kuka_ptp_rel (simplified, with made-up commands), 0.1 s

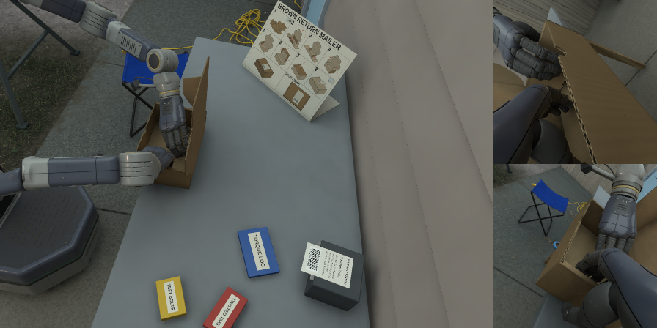R joints 24 67 -62 46 94 -81 -78, 590 -114 853, 0 7 -100, -1 100 7, 42, tips 15 28 123, 21 85 125, 4 86 125, -12 84 121, -27 83 109. L joints 24 58 -68 62 78 -52 -75, 633 39 834, 46 -3 -89, -1 100 -4, 89, tips 8 5 124, 16 -99 125, 4 -98 125, -12 -98 122, -28 -99 105. Torso joints 539. Base. Camera 793 -675 1663, 4 63 -77, 98 12 15

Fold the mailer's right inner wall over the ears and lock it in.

R: PTP_REL {A1 0.38, A2 -0.49, A3 0.88, A4 -0.64, A5 0.95, A6 -0.37, A7 -1.42}
R: GRIP(39.1)
L: GRIP(87.1)
